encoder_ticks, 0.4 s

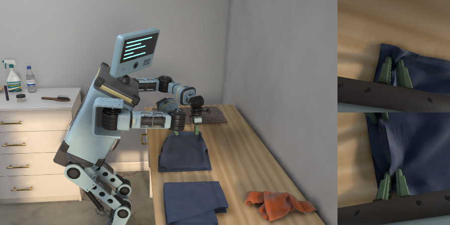R joints 113 -4 -96 99 59 -92 104, 441 99 841, 41 -2 -91, 0 -100 2, 11. L joints 116 23 -95 84 -95 82 -119, 570 103 838, 5 0 -100, 0 -100 0, 12. Torso joints 372. Base. Camera 187 -1794 1772, 10 92 -38, 99 -10 1
3332,2006,951,3174,2722,1001,3227,11,3372,2312,968,3004,971,2984,699,12,372,0,0,2048

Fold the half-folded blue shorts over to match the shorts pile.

3330,2004,951,3167,2725,1003,3223,3,3370,2315,967,3005,969,2982,702,5,372,0,0,2048
